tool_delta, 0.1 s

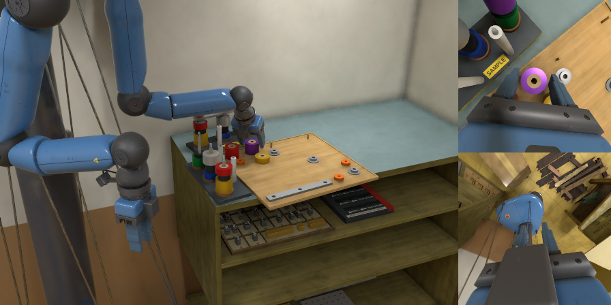R -203 684 915, 0 100 0, -35 0 -94, 30. L 70 760 1566, 19 88 44, 92 0 -39, 61. Base. Camera 808, -1 46 89, 100 1 0

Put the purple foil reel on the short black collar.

L500500499501500499483 B500500500
